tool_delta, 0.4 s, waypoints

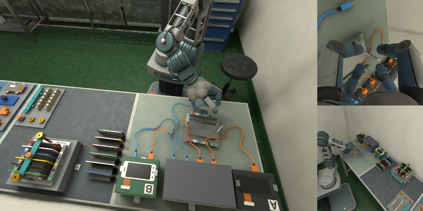R 233 577 362, 62 71 -33, 14 -51 -85, 44, tips 0 -32 157, 32 0 158, 0 31 157, -31 0 157. Base. Camera 689, 0 84 54, 100 0 0

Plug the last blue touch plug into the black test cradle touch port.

R537462510517518478501t500499499i501500500m500500500r500500500 B500500500
